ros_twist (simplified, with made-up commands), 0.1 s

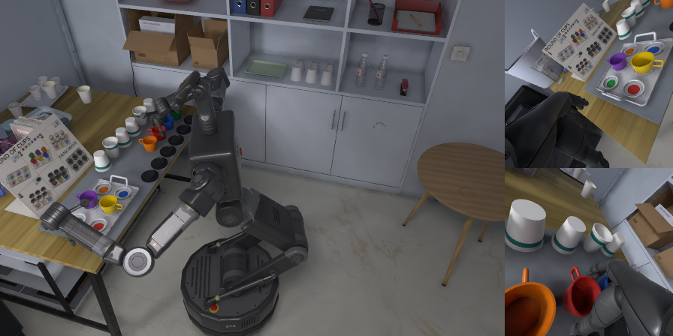R 350 -554 816, 0 0 -100, 50 -87 0, 89, tips 15 -5 124, 24 99 125, 7 99 126, -10 40 66, -21 39 59. L 569 248 935, 0 0 -100, -65 76 0, 96, tips 15 12 123, 21 -106 124, 4 -106 125, -13 -107 122, -28 -104 102. Base. Camera -85 1235 2094, -3 -75 -66, -100 5 -1

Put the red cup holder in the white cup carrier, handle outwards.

right_twist: {linear: {x: 0.002, y: 0.005, z: -0.018}, angular: {x: 0.00, y: 0.00, z: 0.00}}
right_gripper: {position: 0.089}
right_thumb: {thumb_x: 0.000, thumb_y: 0.000, thumb_z: 0.000}
right_index: {index_x: 0.000, index_y: 0.000, index_z: 0.000}
right_middle: {middle_x: 0.000, middle_y: 0.000, middle_z: 0.000}
right_ring: {ring_x: 0.000, ring_y: 0.000, ring_z: 0.000}
right_little: {little_x: 0.000, little_y: 0.000, little_z: 0.000}
left_twist: {linear: {x: 0.000, y: 0.000, z: 0.000}, angular: {x: 0.00, y: 0.00, z: 0.00}}
left_gripper: {position: 0.096}
left_thumb: {thumb_x: 0.000, thumb_y: 0.000, thumb_z: 0.000}
left_index: {index_x: 0.000, index_y: 0.000, index_z: 0.000}
left_middle: {middle_x: 0.000, middle_y: 0.000, middle_z: 0.000}
left_ring: {ring_x: 0.000, ring_y: 0.000, ring_z: 0.000}
left_little: {little_x: 0.000, little_y: 0.000, little_z: 0.000}
cmd_vel: {linear: {x: 0.000, y: 0.000}, angular: {z: 0.00}}
